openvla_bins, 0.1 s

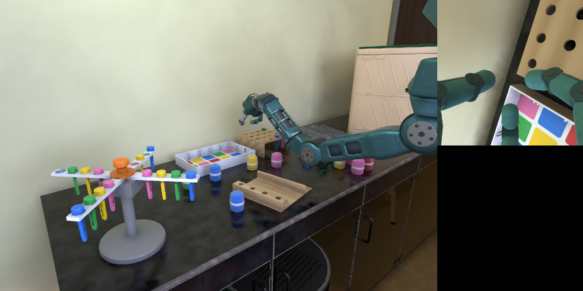R 133 -122 1330, -19 45 87, 24 88 -40, 35, tips 0 -26 152, 22 13 152, -23 13 153. Base. Camera 475, -4 -95 -32

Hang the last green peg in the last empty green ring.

145 127 141 128 130 129 62 128 128 128 128 128 128 128 128 128 128 128 128
